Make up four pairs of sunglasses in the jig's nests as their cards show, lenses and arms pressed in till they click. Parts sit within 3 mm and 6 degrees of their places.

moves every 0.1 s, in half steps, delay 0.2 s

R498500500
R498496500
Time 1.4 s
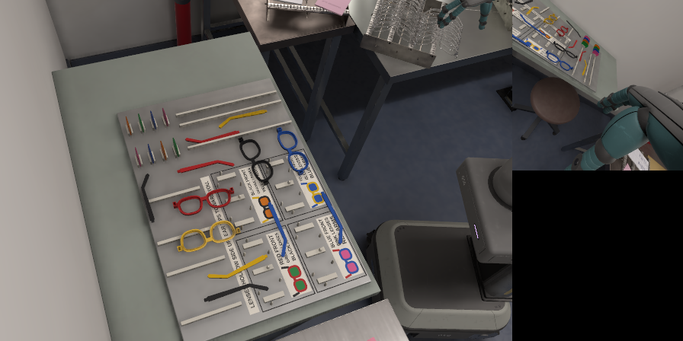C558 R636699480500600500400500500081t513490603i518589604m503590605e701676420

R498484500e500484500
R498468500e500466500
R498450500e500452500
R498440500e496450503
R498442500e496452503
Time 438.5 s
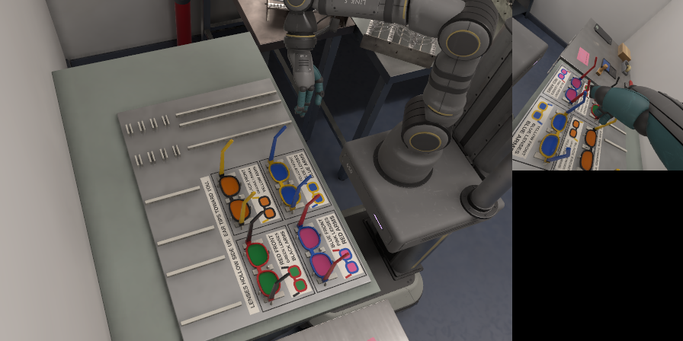C558 R538711426500600500508500400000t539564574i514563608m504551593e603650420

Rt494494497i500496499m500499495
R495502497500502500500m500500495
R483518480498512498500
R468538460495522497500t499499500
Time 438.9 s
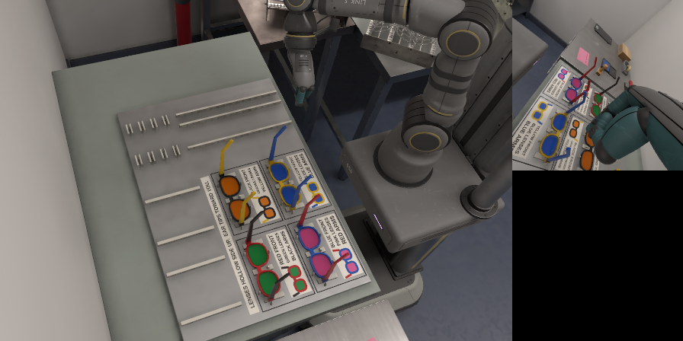C558 R538711426500600500508500400000t519539568i514542605m505536565e603650420

R454554440493532493500t499499500i500499500
R447562431493538493500
R444564428491540493500
R444566428491542493500
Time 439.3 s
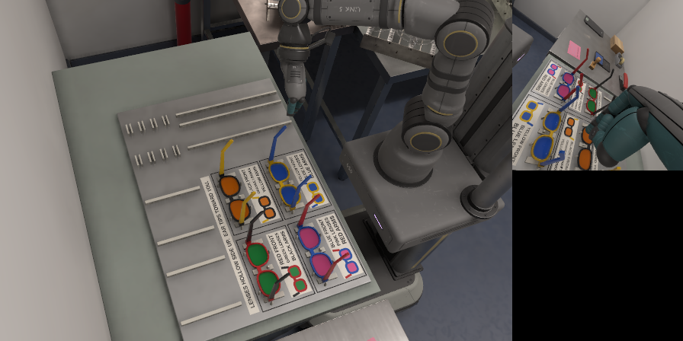C558 R533717420502600498496498400000t518538568i514541605m505537562e600650420

R444566428491542493500
R444566428491542493500
R444568428491540493500
R445570430491540493500
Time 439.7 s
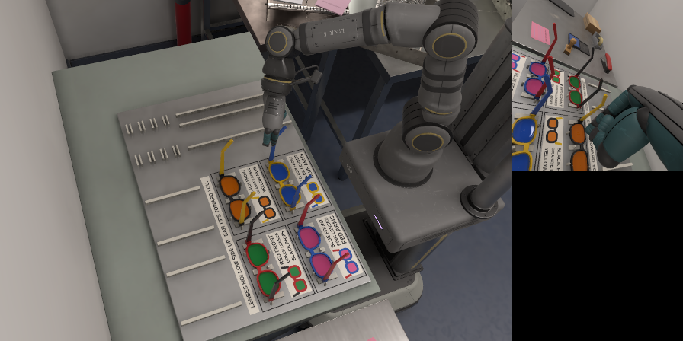C558 R523729407506599491471493405000t518537568i514540605m505537562e594651420

R447580433493538495500
R454588440493534495500
R467596457495526497500
R480598475498516498500e437534510
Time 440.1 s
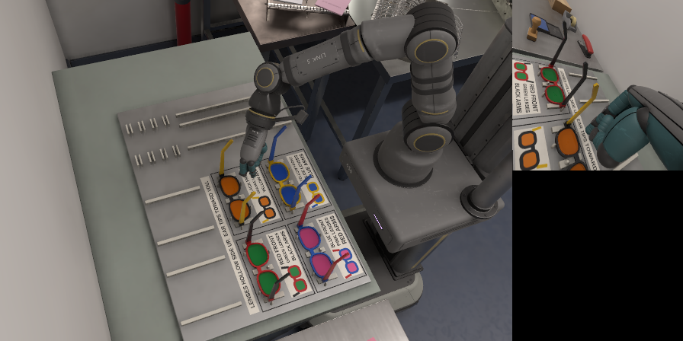C558 R514742393508598484448490415000t518537568i514540605m505537562e585654419

R490586489e447532512
R495566497
R498536500
hold
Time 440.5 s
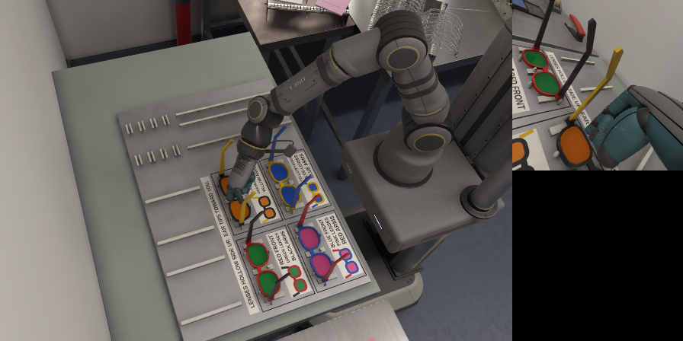C558 R509759387508598482438490422000t518537568i514540605m505537562e574660420

R500502500
hold
hold
hold
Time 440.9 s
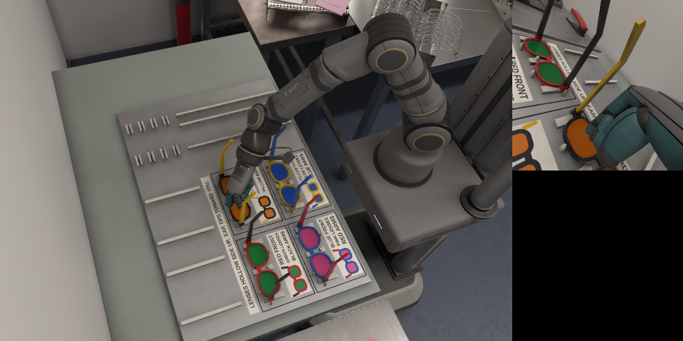C558 R509764387507598482438490422000t518537568i514540605m505537562e571662420

R498506500500502500500
R498512500
R498516500
R498516500
R500516500498500500500
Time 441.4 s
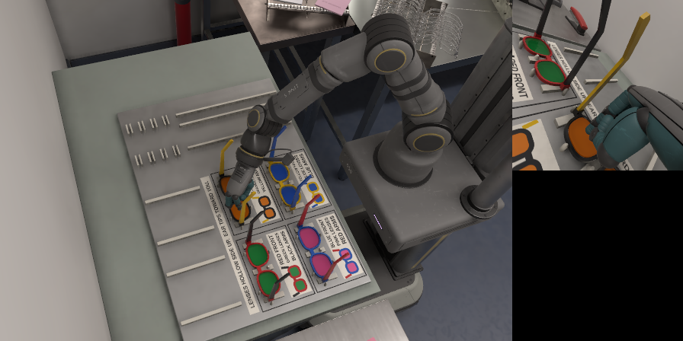C558 R509766387507598481437490423000t518537568i514540605m505537562e570663421

R500516500
R500520502
R500526502
R500532502
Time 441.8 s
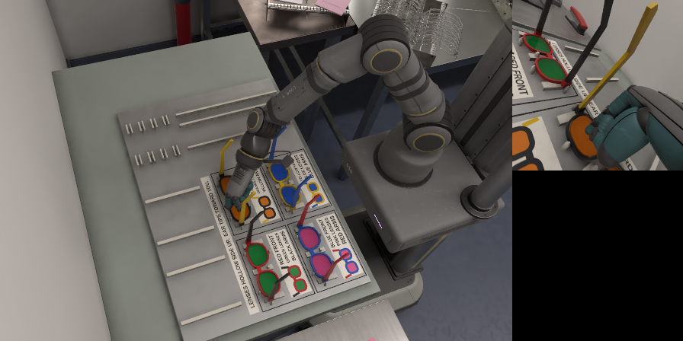C558 R509767387506598480437488423000t518537568i515539604m505537562e568664421

R500536502i500503501
Ri499504501
hold
Ri499504502
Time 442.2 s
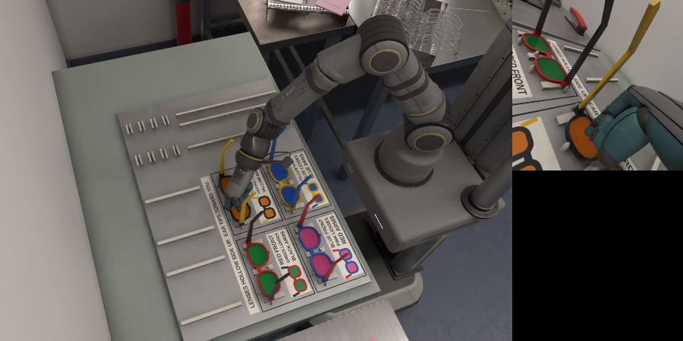C558 R508767386505598480437487423000t518537568i515537603m505537562e568664421

hold
Ri499505502
Ri499506502
hold
Ri499507502
R503524506i499507503
R505512505i498508503
R503502506i498509503
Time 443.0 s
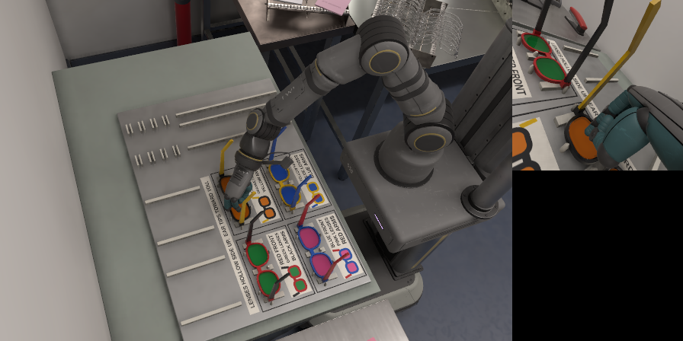C558 R508767386506598480437488423000t518537568i515537603m505537562e567664421

R501492504i499508502
R498482500i499508502
R500474500i499504501
R500480500i500499500
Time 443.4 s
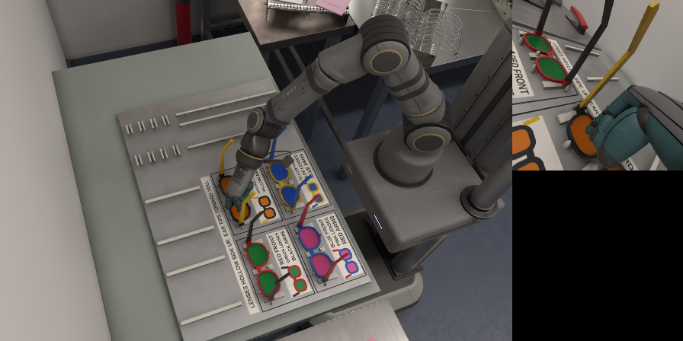C558 R509767387507598481437489423000t518537568i514541605m505537562e569664421

R500490500
Ri500499500
Ri500499500
hold
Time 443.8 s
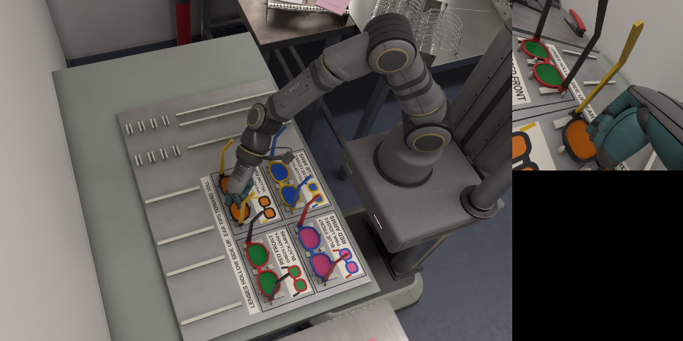C558 R509763387507598481437489423000t518537568i514541605m505537562e571662420

R500498502
R498486500
R498470500
R497446496498502502500
R497426490497502505500
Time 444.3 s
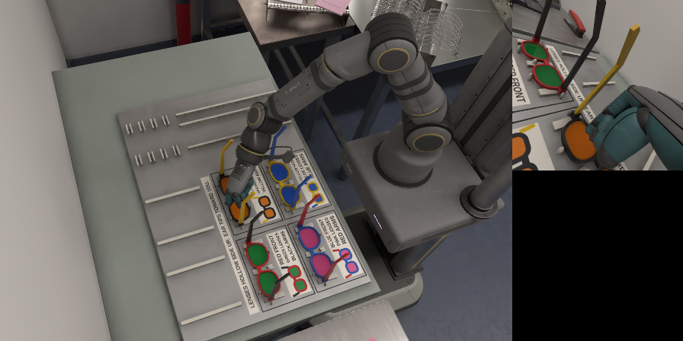C558 R509762387507598481437489423000t518537568i514540605m505537562e571662420

R487414470491506509500
R476412447486510516500
R464422425482516525500
R458434413478522530500
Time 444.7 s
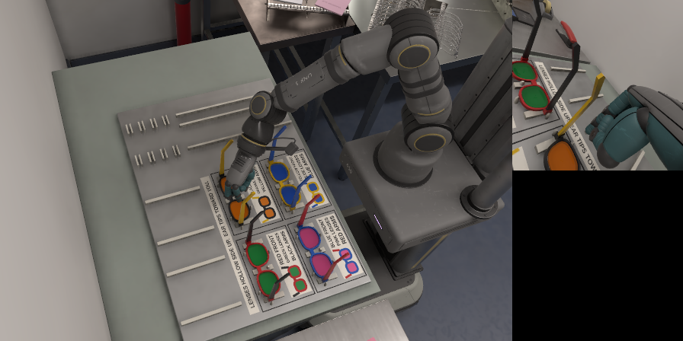C558 R506747382501597476435482426000t518537568i514540605m505537562e580656418

R458448411481530533500
R461456417483538533500
R472470434492542526500
R484482452497544519500
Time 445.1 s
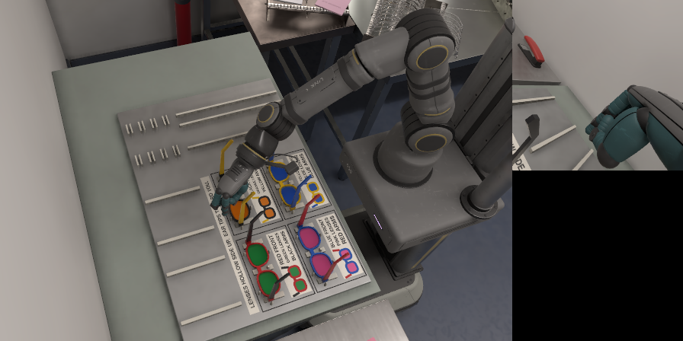C558 R498735366476591466430460441000t518537568i514540605m505537562e584654415

R497492466502544512500
R511504480507544503500
R524516488512544496500
R540526494515542490500
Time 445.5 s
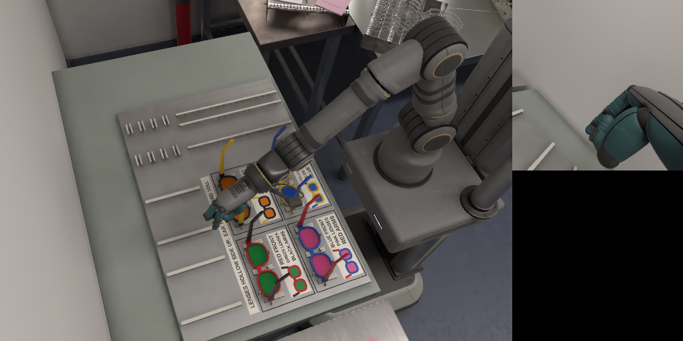C558 R496733359461588473422453459000t518537568i514540605m505537562e587654411

R555536500518540483500
R567544504519536477500
R578560506518532471500
R582574506517528469500
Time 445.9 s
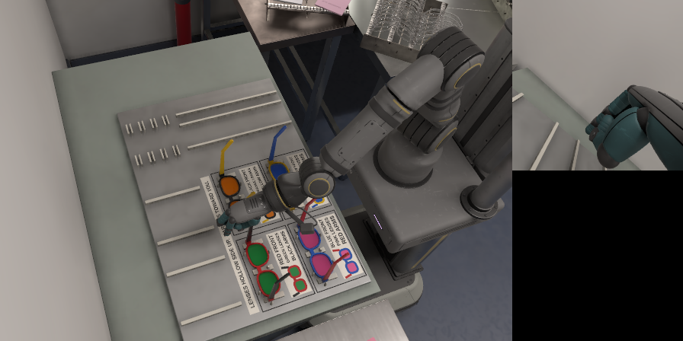C558 R505739358465593493409464479000t518537568i514540605m505537562e593653403

R567590504514520474500
R545598503509512482500
R521590503505506491500
R508570501
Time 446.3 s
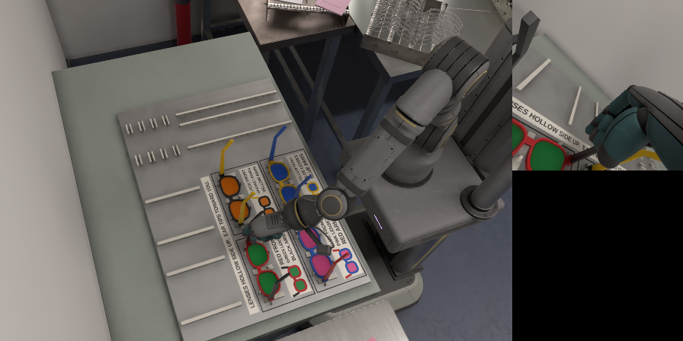C558 R518754359480598506403480489000t518537568i514540605m505537562e592655397

R502542502500502498500
hold
hold
hold
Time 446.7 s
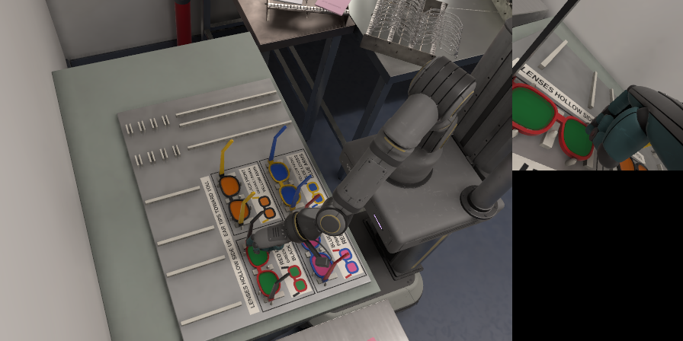C558 R520764359482598507402482490000t518537568i514540605m505537562e588658392

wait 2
R498506500
R498512500
R498516500
R498516500
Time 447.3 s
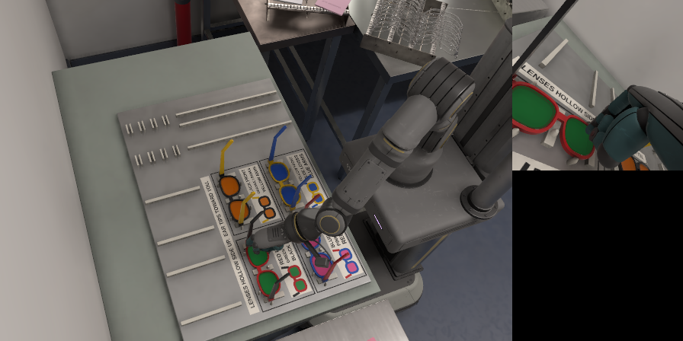C558 R520764359482598507402482491000t518537568i514540605m505537562e588659391

R498516502500498500500
R498516502
R500520502
R500526502
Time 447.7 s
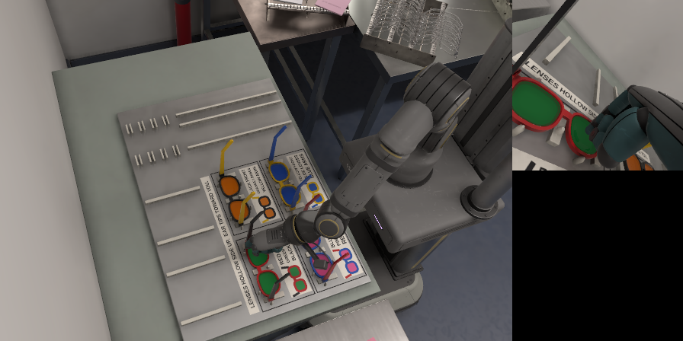C558 R519767359481598507402482490000t518537568i515539604m505537562e586660390

R500532502
R500536502i500502501
hold
hold
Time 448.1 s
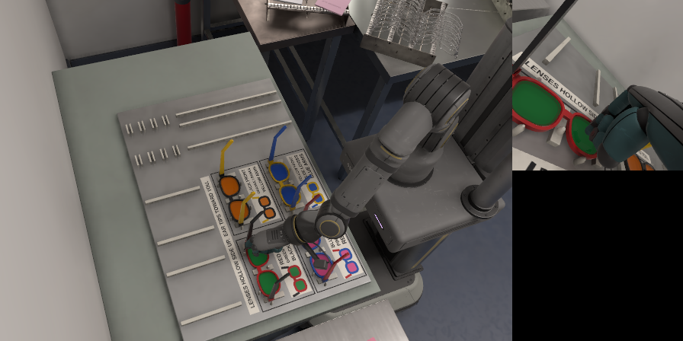C558 R519767359480598506402480490000t518537568i515538604m505537562e586660389

hold
R502524502
R502514502
R502502502i499504501
R500492502i499504501
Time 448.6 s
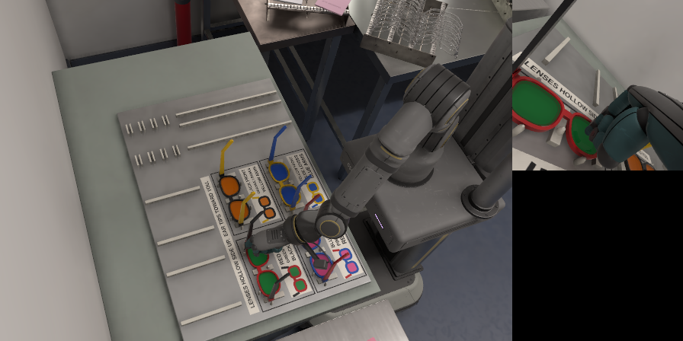C558 R519767359480598506402480490000t518537568i515538604m505537562e586661389

R500482502i499504501
R498474500
R500480500i500502501
hold
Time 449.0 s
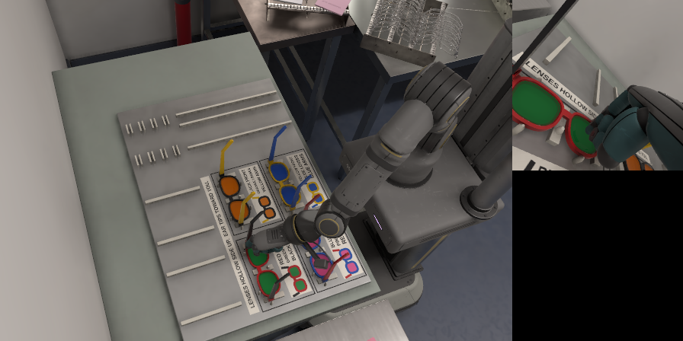C558 R519766359482598507402482490000t518537568i515540604m505537562e587660391

Ri500499500
Ri500499500
R498500502
R498494502
R498468502
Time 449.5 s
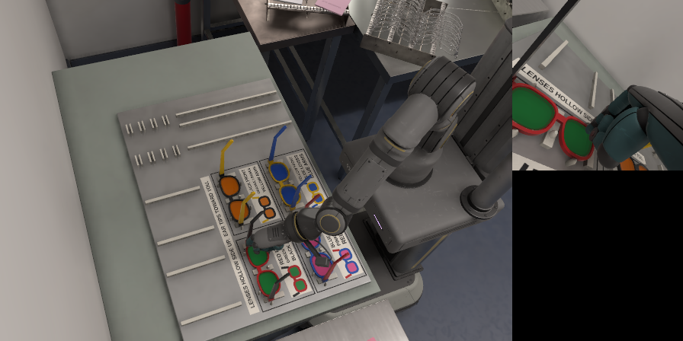C558 R520763359482598507402482490000t518537568i515540605m505537562e588658392

R498438502
R500412500
R500398500
R498392500
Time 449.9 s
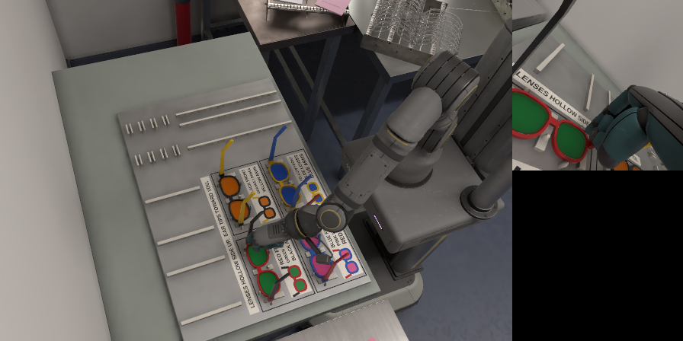C558 R519758359482598507402482490000t518537568i515540605m505537562e591656395

R496390503
R496392501
R496392499
R491392497
